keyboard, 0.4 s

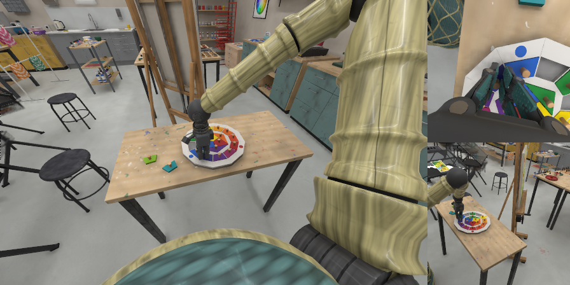R -50 500 455, 1 100 1, -29 0 96, 13. Base. Head -21 43. Camera 1349, 0 68 73, 100 0 0

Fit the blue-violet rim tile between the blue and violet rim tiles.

> z11
